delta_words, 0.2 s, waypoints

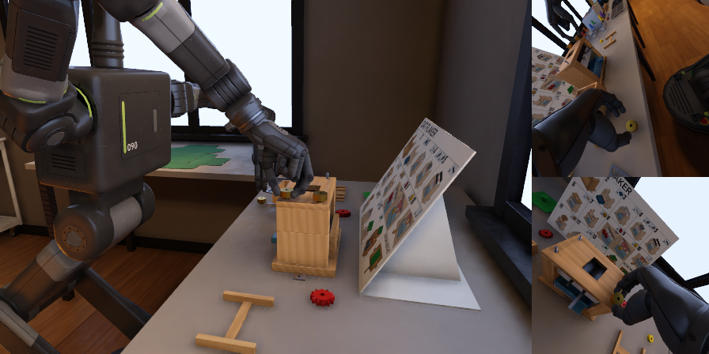R 34 210 639, 0 100 1, 99 0 -11, 18, tips 14 30 124, 23 63 125, 6 62 125, -10 42 56, -22 42 51. L -23 318 1018, 0 100 0, -9 0 100, 37, tips 15 -21 124, 24 -73 125, 7 -73 125, -10 -40 66, -22 -39 59. Base. Camera 377, -1 28 96, 100 2 0

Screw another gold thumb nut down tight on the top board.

R right 1 up 1 away 2 cw 53 close 14t504516495i500491497m500492497r500500500l500500500 L away 1 tipaway 0 close 1t500500500r500500499l500500500 B500500500
